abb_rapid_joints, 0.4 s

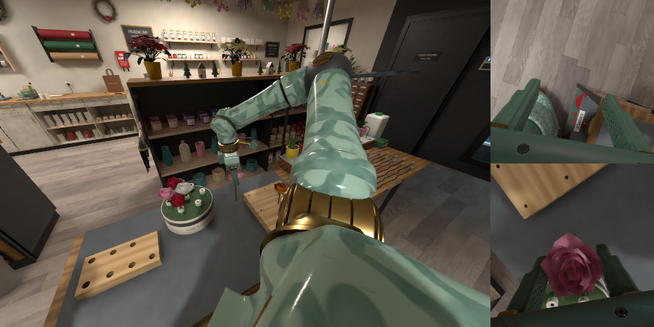R joints 0 120 -20 110 -91 77 -45, 320 -516 241, -9 -6 -99, -55 83 0, 54. L joints -21 147 35 132 -94 80 106, 364 255 332, 18 30 -93, 85 -52 0, 71. Torso joints 409. Base. Head -66 32. Camera 80 -82 617, 35 -77 -54, -91 -41 0
T_ROB_R: MoveAbsJ [0.0,119.9,-19.6,109.9,-91.0,77.2,-44.8], vmax, fine, tool0;
T_ROB_R: g_MoveTo 53.8;
T_ROB_L: MoveAbsJ [-21.3,147.0,34.8,132.1,-93.8,80.0,105.6], vmax, fine, tool0;
T_ROB_L: g_MoveTo 70.9;
Set_torso [408.8];
Set_base [0.0,0.0,0.0];
Set_head [-65.5,32.4];

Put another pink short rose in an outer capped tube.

T_ROB_R: MoveAbsJ [-27.3,125.9,9.9,98.0,-85.4,80.6,-41.8], vmax, fine, tool0;
T_ROB_R: g_MoveTo 53.0;
T_ROB_L: MoveAbsJ [-21.3,147.0,34.8,132.2,-93.8,79.9,105.6], vmax, fine, tool0;
Set_base [-0.1,0.0,0.0];
Set_head [-65.5,32.5];
